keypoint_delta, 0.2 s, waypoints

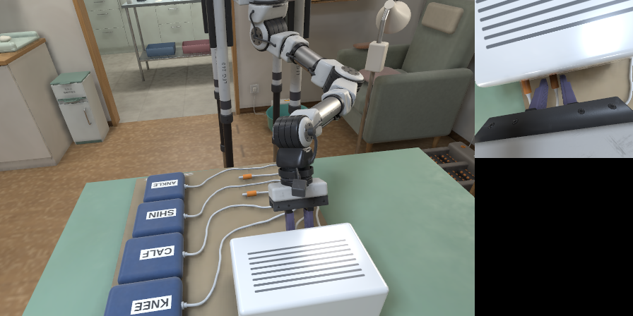R 104 506 428, 5 90 -43, -99 -1 -13, 25. Base. Camera 574, -3 57 82, 100 6 0

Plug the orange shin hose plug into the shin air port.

R502486514491500496490500505
